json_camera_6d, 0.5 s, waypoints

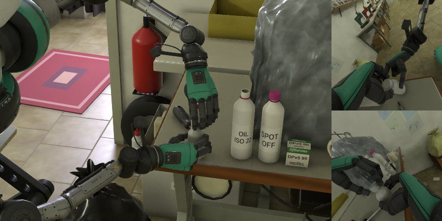R 79 74 1476, 39 -30 87, 92 18 -36, 36, tips 16 21 124, 24 72 125, 6 72 125, -10 43 56, -22 42 51. L 77 26 1460, 2 86 50, -16 -49 86, 33, tips 15 -23 124, 21 -71 126, 4 -71 125, -12 -68 122, -28 -70 109. Camera 872, -1 -86 -50
{"right": {"position": [0.079, 0.074, 1.476], "rotation": [0.051, -0.939, -0.341, 0.917, 0.179, -0.355], "gripper": 0.036, "thumb": [0.016, 0.021, 0.124], "index": [0.024, 0.072, 0.125], "middle": [0.006, 0.072, 0.125], "ring": [-0.010, 0.043, 0.056], "little": [-0.022, 0.042, 0.051]}, "left": {"position": [0.077, 0.026, 1.460], "rotation": [-0.986, 0.103, -0.130, -0.164, -0.492, 0.855], "gripper": 0.033, "thumb": [0.015, -0.023, 0.124], "index": [0.021, -0.071, 0.126], "middle": [0.004, -0.071, 0.125], "ring": [-0.012, -0.068, 0.122], "little": [-0.028, -0.070, 0.109]}}

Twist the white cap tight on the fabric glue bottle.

{"right": {"position": [0.078, 0.074, 1.477], "rotation": [0.050, -0.939, -0.341, 0.918, 0.178, -0.355], "gripper": 0.022, "thumb": [0.018, 0.057, 0.112], "index": [0.022, 0.053, 0.120], "middle": [0.006, 0.055, 0.120], "ring": [-0.011, 0.043, 0.056], "little": [-0.022, 0.042, 0.051]}, "left": {"position": [0.079, 0.025, 1.462], "rotation": [-0.813, 0.305, -0.496, -0.582, -0.411, 0.702], "gripper": 0.033, "thumb": [0.015, -0.023, 0.124], "index": [0.021, -0.071, 0.126], "middle": [0.004, -0.070, 0.125], "ring": [-0.012, -0.071, 0.122], "little": [-0.028, -0.073, 0.109]}}
